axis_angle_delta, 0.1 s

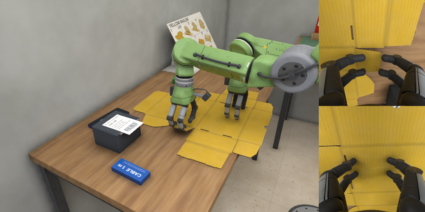R 499 -50 16, 1 1 -100, 1 100 1, 70, tips 18 -43 145, 18 43 145, -18 45 145, -18 -43 145. L 630 155 35, 0 9 -100, 1 100 9, 32, tips 18 27 130, 18 -21 129, -18 -21 129, -18 23 129. Base. Camera 321 805 512, 46 -75 -48, -87 -50 -5

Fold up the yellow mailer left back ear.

right position: -0.1 -0.1 -1.4; rotation: -0.54 0.83 0.16 0.6; gripper: 7.7; thumb: 0.0 -0.1 0.0; index: 0.0 0.6 0.1; middle: 0.0 -0.3 0.0; ring: 0.0 0.4 0.1
left position: 0.1 0.4 -0.6; rotation: -1.00 -0.04 0.00 2.1; gripper: 4.0; thumb: 0.0 0.1 0.1; index: 0.0 -0.7 0.2; middle: 0.0 -0.7 0.2; ring: 0.0 0.5 0.1
base: 0.0 0.0 0.0
